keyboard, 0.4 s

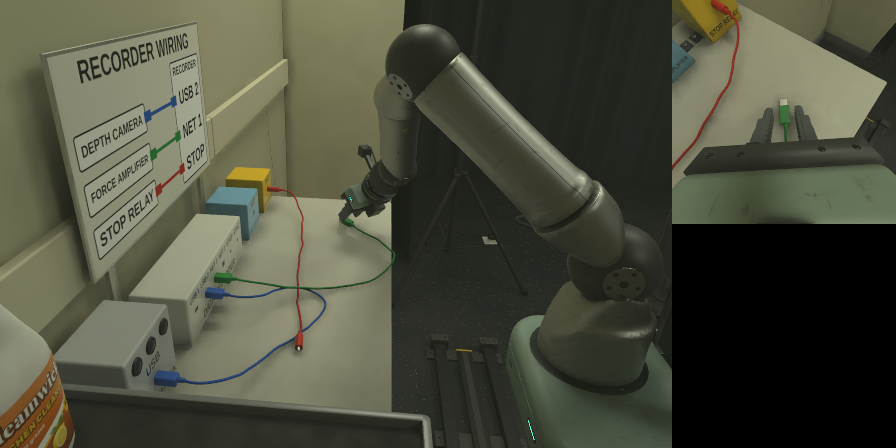R 42 504 1097, -40 73 56, 81 0 58, 30. Base. Camera 537, 1 44 90, 100 -2 0

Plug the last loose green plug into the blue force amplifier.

> a1 f14 w2
